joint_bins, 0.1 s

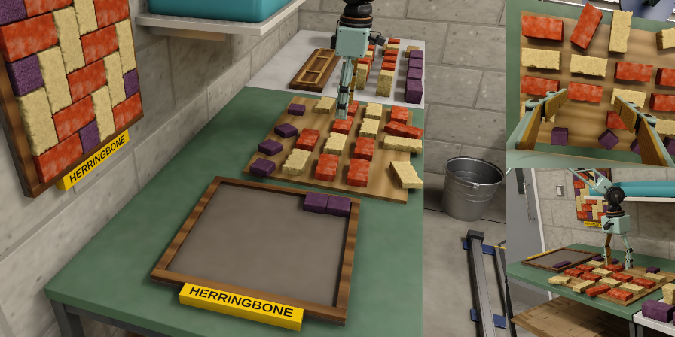R joints 31 41 92 2 48 -32, 750 -419 95, 0 2 -100, 0 100 2, 120. Torso joints 29. Base. Camera 621 846 622, 27 -81 -52, -95 -32 1

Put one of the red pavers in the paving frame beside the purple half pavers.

129 130 128 128 126 127 174 128 128 128 128
